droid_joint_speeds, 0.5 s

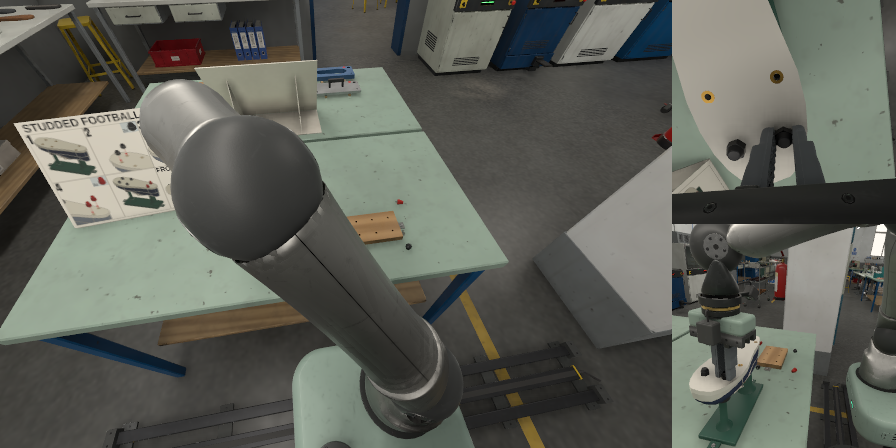R joints -65 28 -36 89 18 69 127, 454 338 179, 0 0 -100, -98 19 1, 15. Torso joints 447. Camera 6 138 631, 60 -10 -79, -16 -99 0

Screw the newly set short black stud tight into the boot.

[-0.18, 0.07, -0.28, 0.01, 0.16, 0.04, 1.04, 1.00, 0.000]
